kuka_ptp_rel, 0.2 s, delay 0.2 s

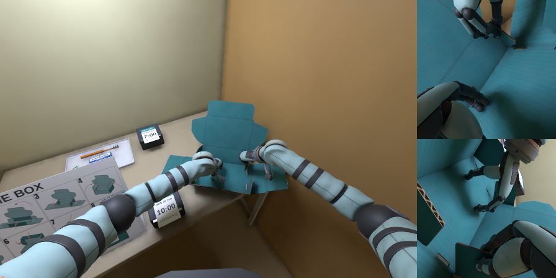R joints 38 42 -40 88 63 -57 -18, 557 -194 866, 38 -24 -89, 43 90 -5, 0, tips 11 35 104, 18 44 105, 2 45 104. L joints 52 8 -55 62 41 -61 50, 535 -56 814, 1 -1 -100, -88 48 -1, 63, tips 11 -1 104, 18 -77 105, 3 -77 104. Torso joints 306. Base. Head -2 40. Camera 105 -3 1441, 73 -3 -69, -3 -100 0

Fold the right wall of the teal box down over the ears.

R: PTP_REL {A1 -0.74, A2 -2.36, A3 1.31, A4 -0.33, A5 -3.44, A6 -2.45, A7 8.38}
R: SET_index({index_x -0.1, index_y -1.0, index_z -1.0})
R: SET_middle({middle_x 0.4, middle_y -1.4, middle_z -0.4})
L: PTP_REL {A1 -0.01, A2 0.01, A3 0.01, A4 0.05, A5 -0.01, A6 -0.04, A7 0.03}
L: GRIP(61.4)
L: SET_middle({middle_x 1.1, middle_y 0.3, middle_z 1.0})
